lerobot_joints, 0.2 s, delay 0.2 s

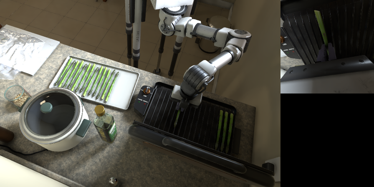R joints -41 105 75 101 73 100 -31, 714 -101 1015, 3 -2 -100, 54 84 0, 9. Torso joints 576. Base. Camera 1008 -377 1756, -47 14 -87, 24 97 3
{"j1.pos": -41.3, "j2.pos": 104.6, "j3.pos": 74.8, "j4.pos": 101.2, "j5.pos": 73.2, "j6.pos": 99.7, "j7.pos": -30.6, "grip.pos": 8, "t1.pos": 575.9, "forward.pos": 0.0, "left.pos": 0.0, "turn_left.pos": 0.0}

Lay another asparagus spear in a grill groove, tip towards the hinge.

{"j1.pos": -43.9, "j2.pos": 102.9, "j3.pos": 77.2, "j4.pos": 84.8, "j5.pos": 78.6, "j6.pos": 100.5, "j7.pos": -9.9, "grip.pos": 7, "t1.pos": 576.0, "forward.pos": -0.2, "left.pos": 0.0, "turn_left.pos": 0.0}
